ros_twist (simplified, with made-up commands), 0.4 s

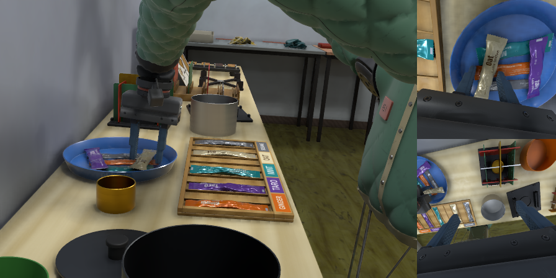R 614 -293 309, 0 0 -100, 0 -100 0, 110. L 645 -1 24, 8 2 -100, 99 -13 8, 41. Camera 579 915 328, -6 -96 -28, -100 4 6

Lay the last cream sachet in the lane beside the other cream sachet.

right_twist: {linear: {x: 0.000, y: 0.000, z: 0.000}, angular: {x: 0.00, y: 0.00, z: 0.00}}
right_gripper: {position: 0.110}
left_twist: {linear: {x: -0.001, y: 0.001, z: -0.001}, angular: {x: 0.00, y: 0.00, z: 0.00}}
left_gripper: {position: 0.019}
